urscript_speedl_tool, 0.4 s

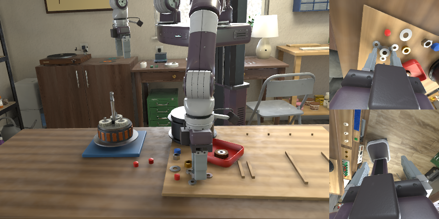R -195 165 1292, 0 100 0, -45 0 89, 94. L 71 381 629, -1 100 1, -4 -1 100, 40. Base. Camera 412, -1 32 95, 100 4 0

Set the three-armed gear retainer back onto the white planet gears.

speedl(in_tool([0.000, 0.000, 0.000, 0.00, 0.00, 0.00]), a=5) # right
rq_move(0) # right
speedl(in_tool([0.000, 0.001, 0.001, -0.01, 0.00, -0.01]), a=5) # left
rq_move(255) # left
set_base([0.000, 0.000, 0.000])
